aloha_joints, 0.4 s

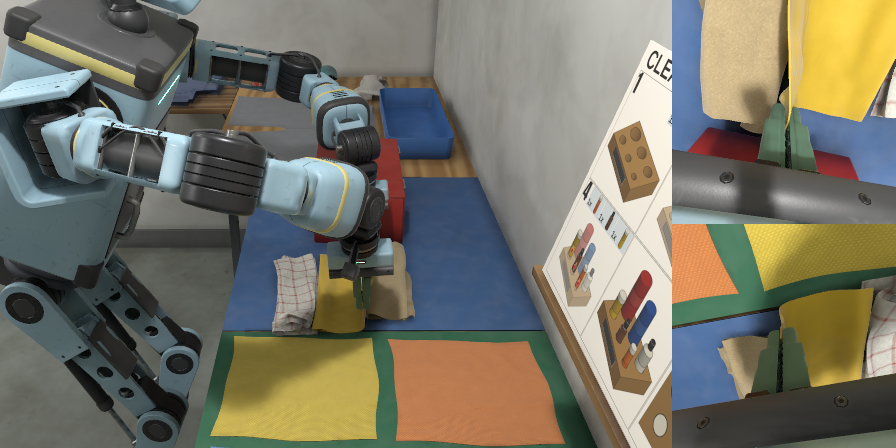R joints 124 39 -125 98 -86 55 -36, 517 -219 62, 6 9 -99, -100 -2 -6, 2. L joints 103 13 -96 81 -102 79 -21, 525 22 58, 5 -1 -100, -100 3 -5, 2. Torso joints 433. Base. Camera 473 -1208 769, 0 87 -48, 100 0 0
[1.797, 0.223, -1.674, 1.417, -1.782, 1.375, -0.371, 0.02, 2.156, 0.686, -2.178, 1.719, -1.501, 0.953, -0.620, 0.02, 0.433, 0.000, 0.000, 0.000]

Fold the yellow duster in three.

[1.798, 0.282, -1.748, 1.665, -2.024, 1.318, -0.119, 0.00, 2.116, 0.820, -2.161, 1.957, -1.882, 0.865, -0.356, 0.00, 0.435, 0.000, 0.000, 0.000]
